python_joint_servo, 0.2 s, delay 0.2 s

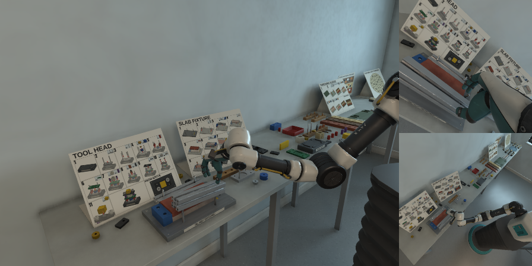R joints 30 9 80 -27 -84 52, 558 -398 158, 5 -9 -99, 53 -84 10, 45, tips 15 17 125, 24 77 126, 6 76 126, -10 41 66, -21 39 60. Torso joints 462. Base. Camera 699 464 664, -11 -93 -35, -99 13 -4
arm.servo_j([0.520, 0.159, 1.393, -0.463, -1.464, 0.908])
arm.gripper.move(0.045)
arm.move_thumb(0.015, 0.017, 0.125)
arm.move_index(0.024, 0.077, 0.126)
arm.move_middle(0.006, 0.076, 0.126)
arm.move_ring(-0.010, 0.041, 0.066)
arm.move_little(-0.021, 0.039, 0.060)
torso.move(0.462)
base.move(0.000, 0.000, 0.000)

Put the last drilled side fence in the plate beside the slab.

arm.servo_j([0.800, 0.027, 0.928, -0.617, -1.321, 1.035])
arm.gripper.move(0.062)
arm.move_thumb(0.015, 0.009, 0.124)
arm.move_index(0.023, 0.085, 0.126)
arm.move_middle(0.006, 0.085, 0.125)
